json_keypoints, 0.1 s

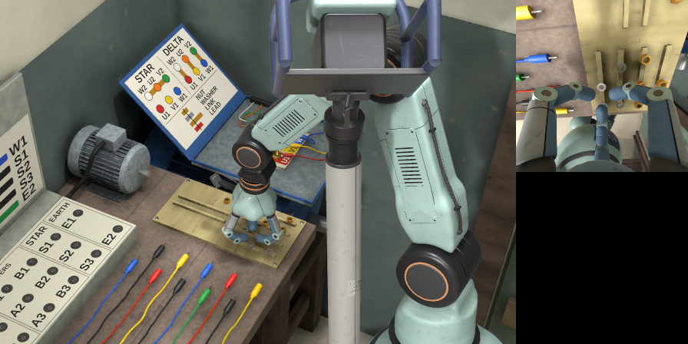R 284 223 44, 2 1 -100, 12 -99 -1, 22, tips 0 -19 132, 17 10 133, -16 9 132. Base. Camera -847 685 1344, 68 -28 -67, -37 -93 2
{"arm": {"points": [281.8, 221.6, 164.3, 281.3, 244.2, 44.6, 286.2, 202.1, 44.1], "thumb": [0.0, -19.1, 132.3], "index": [17.0, 9.8, 132.6], "middle": [-16.4, 9.3, 132.2]}, "base": [0.0, 0.0, 0.000]}

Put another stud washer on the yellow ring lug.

{"arm": {"points": [281.9, 221.3, 162.2, 281.3, 244.2, 42.5, 286.3, 201.8, 42.0], "thumb": [0.0, -19.2, 132.3], "index": [16.8, 10.2, 132.7], "middle": [-17.2, 9.8, 132.3]}}
